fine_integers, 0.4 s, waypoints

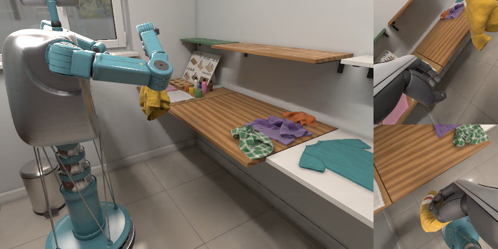R 465 18 1087, 2 76 -65, 43 -59 -68, 0, tips 24 52 118, 23 59 124, 5 36 97. L 377 363 981, 2 -5 -100, -94 33 -3, 23, tips 15 -28 124, 21 -67 126, 4 -66 125. Base. Camera 20 -1112 1328, 44 80 -41, 87 -49 -2
46530,1781,108652,-22345,-4919,-2518,0,2450,5245,11777,2317,5870,12430,517,3646,9702,37657,36311,98127,18036,-25496,822,2338,1533,-2797,12394,2105,-6657,12562,430,-6611,12482,0,0,0

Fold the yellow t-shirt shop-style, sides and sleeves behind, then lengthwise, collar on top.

47143,3746,112067,-22293,-5206,-2855,0,2127,6605,10991,2033,4083,11619,524,3393,9457,37017,36869,98376,18031,-25463,814,2322,1544,-2772,12398,2102,-6651,12563,433,-6630,12490,4,-2,3
